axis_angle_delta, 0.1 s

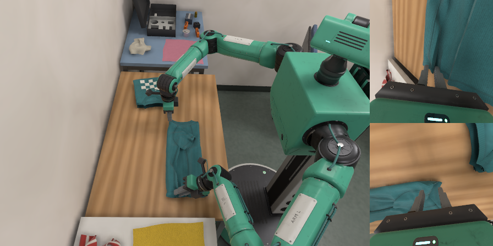R 584 -183 80, -7 0 -100, 0 -100 0, 36. L 538 203 27, 70 -1 -71, -71 0 -70, 16. Base. Camera 570 647 999, -5 -65 -76, -100 2 5

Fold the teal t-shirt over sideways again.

right position: 0.0 0.0 0.0
left position: -0.5 -0.1 0.0
base: 0.0 0.0 0.0
